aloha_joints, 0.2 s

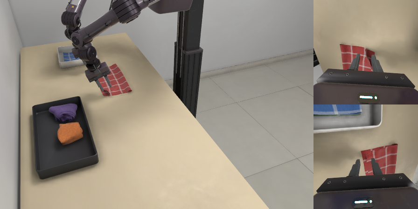R joints 81 14 -124 65 -62 23 57, 466 -118 53, -31 5 -95, -95 5 31, 34. L joints 80 23 -118 73 -67 14 48, 441 161 56, -31 -1 -95, 95 -5 -31, 34. Torso joints 847. Base. Camera 632 1336 803, -30 -75 -60, -93 37 0
[1.390, 0.409, -2.059, 1.275, -1.171, 0.245, 0.833, 0.31, 1.420, 0.246, -2.160, 1.128, -1.080, 0.396, 0.986, 0.31, 0.847, 0.000, 0.000, 0.000]

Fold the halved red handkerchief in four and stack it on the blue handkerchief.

[1.402, 0.427, -2.052, 1.295, -1.157, 0.220, 0.836, 0.31, 1.440, 0.272, -2.145, 1.176, -1.078, 0.364, 1.004, 0.31, 0.847, 0.000, 0.000, 0.000]
